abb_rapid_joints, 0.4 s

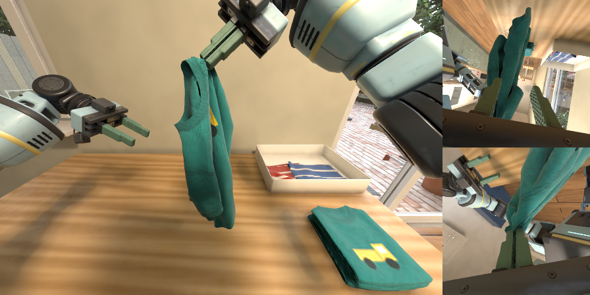R joints 144 3 -54 37 128 -107 -106, 513 19 1300, -34 71 -62, -32 -70 -64, 2. L joints 119 43 -57 66 137 -96 -61, 571 215 1131, -17 -87 -46, 98 -19 -2, 46. Torso joints 355. Base. Head 0 28. Camera 223 0 1284, 88 0 -47, 0 -100 0
T_ROB_R: MoveAbsJ [144.1,2.9,-53.7,36.8,128.0,-107.1,-105.5], vmax, fine, tool0;
T_ROB_R: g_MoveTo 2.5;
T_ROB_L: MoveAbsJ [118.5,42.7,-57.4,65.8,137.0,-95.9,-61.3], vmax, fine, tool0;
T_ROB_L: g_MoveTo 46.3;
Set_torso [354.9];
Set_base [0.0,0.0,0.0];
Set_head [0.0,28.1];

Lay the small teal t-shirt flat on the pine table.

T_ROB_R: MoveAbsJ [145.4,2.0,-52.9,34.8,127.4,-108.1,-105.8], vmax, fine, tool0;
T_ROB_R: g_MoveTo 0.0;
T_ROB_L: MoveAbsJ [116.6,45.1,-55.9,72.5,138.4,-90.7,-58.5], vmax, fine, tool0;
T_ROB_L: g_MoveTo 43.3;
Set_torso [348.5];
Set_base [0.0,-0.1,0.0];
